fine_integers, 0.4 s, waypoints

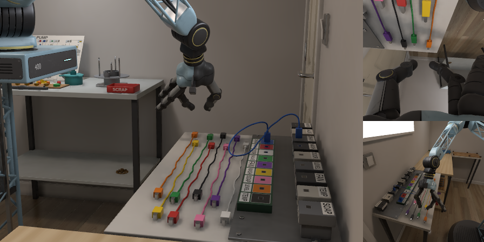R 600 174 113, 2 53 -85, -100 1 -1, 28, tips 0 -27 176, 30 123 158, 0 25 178, -30 125 157. Base. Camera 799 -1277 394, -17 96 -22, 98 17 0
59958,17410,11329,-18914,19071,5264,2837,0,-2715,17611,3034,12340,15822,0,2452,17792,-3034,12454,15677,0,0,0

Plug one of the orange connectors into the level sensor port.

58111,18597,4884,-18906,19233,5266,2834,0,-2778,17580,3034,12515,15655,0,2443,17797,-3034,12429,15713,-1,0,0
